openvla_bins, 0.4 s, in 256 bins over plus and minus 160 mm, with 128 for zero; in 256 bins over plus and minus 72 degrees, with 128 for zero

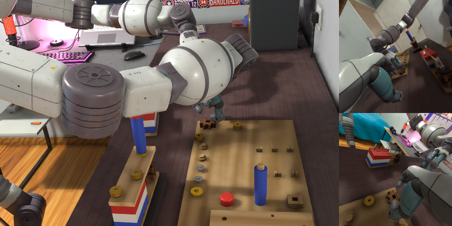R 115 11 1244, 9 88 46, -54 -35 77, 29, tips 24 24 133, 25 92 135, 9 54 93. L 82 -120 1378, 17 98 4, -13 -2 99, 60, tips 21 -18 153, 30 -98 154, 6 -99 154. Base. Camera 634, -10 -88 -46

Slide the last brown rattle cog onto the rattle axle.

128 129 128 128 128 128 62 128 128 128 128 128 128 128 128 128 128 128 128 128 128 128 129 128 128 128 128 128 128 128 128 128 128 128 128
